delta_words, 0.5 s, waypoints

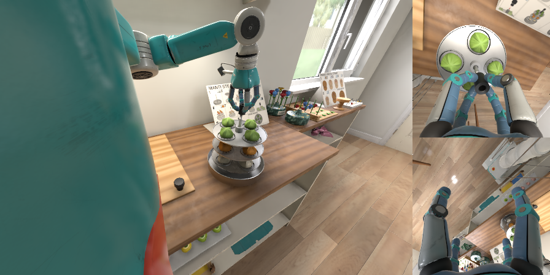R 328 -79 15, 0 100 0, -50 0 87, 126, tips 0 -73 123, 72 0 123, 0 72 123, -72 0 123. L 125 159 450, 12 98 16, -3 -16 99, 19, tips 0 17 124, 17 0 123, 0 -16 123, -15 0 123. Base. Head 60 32. Camera 426, 0 53 85, 100 0 0

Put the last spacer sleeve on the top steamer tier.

R near 1 tipaway 0 L down 44 away 1 tipaway 0 close 15t500494497i490499495m502510495r506499498 B501500500 E499500
